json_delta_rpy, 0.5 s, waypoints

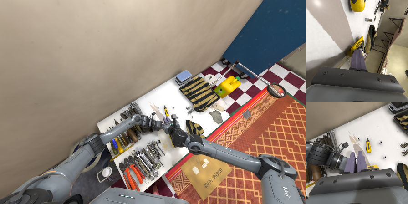R 416 -55 172, 63 32 -71, 45 -89 0, 10. L 390 -84 35, 2 -88 -48, 1 -48 88, 0. Base. Camera 220 8 881, 41 6 -91, 14 -99 0

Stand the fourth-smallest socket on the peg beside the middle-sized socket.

{"right": {"position": {"x": -79.8, "y": -82.0, "z": -68.9}, "rotation": {"roll": 5.8, "pitch": -4.6, "yaw": 18.5}, "grip": 0.00}, "left": {"position": {"x": -3.5, "y": 2.0, "z": -7.7}, "rotation": {"roll": 1.2, "pitch": 0.0, "yaw": 0.0}}}
